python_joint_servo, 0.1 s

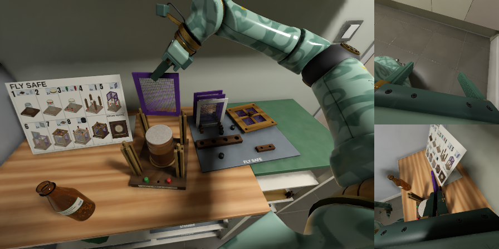R joints 104 50 -77 100 -97 74 -29, 557 -136 1159, 35 61 -71, 87 -50 -1, 5. L joints -5 25 -55 40 70 -64 17, -97 336 468, -71 -1 -71, 12 98 -13, 110. Torso joints 312. Base. Head -27 44. Camera 149 -37 1351, 64 -32 -70, -45 -89 0
right.servo_j([1.813, 0.870, -1.336, 1.749, -1.686, 1.286, -0.512])
right.gripper.move(0.005)
left.servo_j([-0.086, 0.442, -0.955, 0.693, 1.221, -1.110, 0.296])
left.gripper.move(0.110)
torso.move(0.312)
base.move(0.000, 0.000, 0.000)
head.move(-0.465, 0.772)

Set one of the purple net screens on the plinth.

right.servo_j([1.763, 0.884, -1.344, 1.778, -1.705, 1.236, -0.495])
right.gripper.move(0.007)
